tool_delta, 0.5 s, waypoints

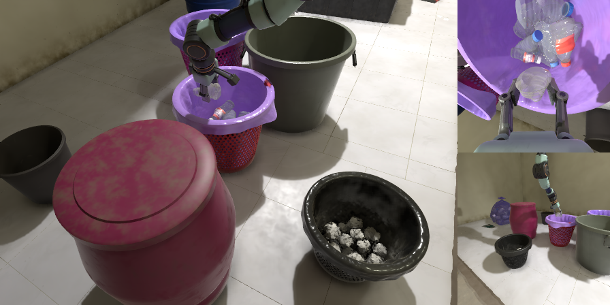R -93 522 789, 0 91 41, -45 37 -81, 49. Camera 849, -4 72 70, 100 6 0

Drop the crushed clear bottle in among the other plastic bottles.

R525496569497506494495
